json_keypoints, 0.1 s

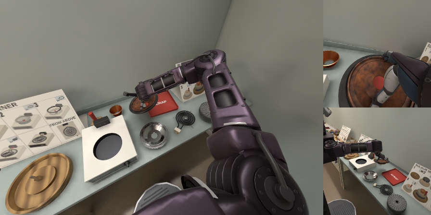R 576 -147 172, 15 21 -97, 84 -55 1, 81, tips -1 -27 89, 18 110 89, 3 110 91, -10 109 89, -25 104 71. Base. Head -29 49. Camera 121 -40 638, 58 -31 -75, -48 -88 0
{"arm": {"points": [558.8, -173.1, 288.1, 534.3, -119.9, 171.9, 618.5, -175.0, 172.5], "thumb": [-1.0, -27.0, 89.2], "index": [17.6, 109.6, 89.5], "middle": [3.2, 109.7, 90.9], "ring": [-9.5, 109.3, 88.6], "little": [-25.4, 104.1, 71.2]}, "base": [0.0, 0.0, 0.000], "head": [-0.500, 0.851]}

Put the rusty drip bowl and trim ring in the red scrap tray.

{"arm": {"points": [578.8, -219.9, 289.8, 558.9, -165.3, 173.3, 639.0, -226.2, 174.6], "thumb": [11.9, -49.1, 64.2], "index": [17.6, 109.8, 89.4], "middle": [3.1, 109.8, 91.1], "ring": [-10.3, 131.6, 63.1], "little": [-26.0, 105.6, 70.1]}, "head": [-0.499, 0.851]}
